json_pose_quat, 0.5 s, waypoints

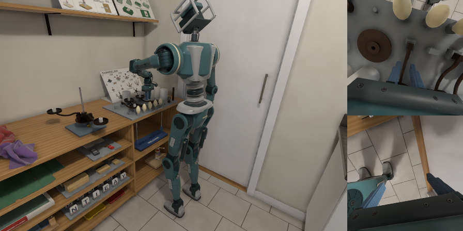R 83 -329 482, 0 0 -100, 0 -100 0, 110. L 497 -19 869, 0 -1 -100, -9 100 -1, 25. Base. Camera -727 1040 1421, 60 -69 -41, -74 -67 5
{"right": {"position": [0.083, -0.329, 0.482], "rotation": [0.001, 1.000, 0.002, 0.002], "gripper": 0.110}, "left": {"position": [0.497, -0.019, 0.869], "rotation": [0.000, 0.043, -0.999, 0.006], "gripper": 0.025}, "base": [0.000, 0.000, 0.000]}

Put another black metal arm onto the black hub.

{"right": {"position": [0.082, -0.329, 0.482], "rotation": [0.005, 1.000, 0.008, 0.002]}, "left": {"position": [0.496, -0.019, 0.836], "rotation": [0.000, 0.045, -0.999, 0.001]}, "base": [0.000, -0.001, 0.000]}
